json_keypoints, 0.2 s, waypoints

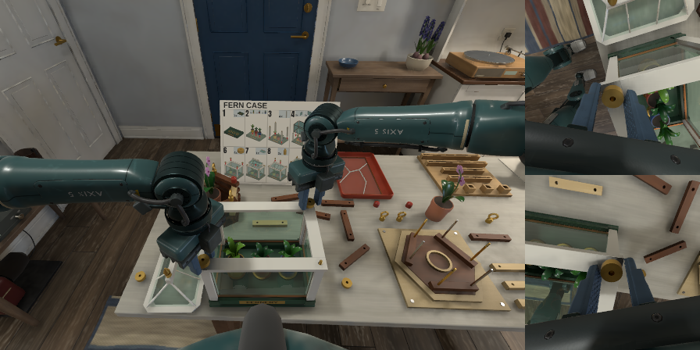R 502 -114 204, -1 0 -100, 38 -92 0, 30. L 352 116 204, -2 2 -100, 87 -49 -3, 30. Base. Head 0 42. Camera 113 0 639, 74 0 -67, 0 -100 0
{"right": {"points": [502.8, -113.7, 324.1, 491.9, -91.1, 204.1, 511.2, -137.5, 204.1]}, "left": {"points": [354.3, 113.5, 323.9, 373.7, 103.4, 203.3, 330.3, 128.1, 204.6]}, "base": [0.0, 0.0, 0.000], "head": [0.000, 0.732]}

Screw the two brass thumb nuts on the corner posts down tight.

{"right": {"points": [502.5, -114.3, 323.9, 488.7, -97.7, 204.0, 513.9, -131.6, 203.8]}, "left": {"points": [354.2, 112.9, 323.2, 372.1, 109.7, 202.8, 331.6, 120.8, 203.8]}, "base": [0.0, -0.1, 0.000], "head": [0.001, 0.732]}
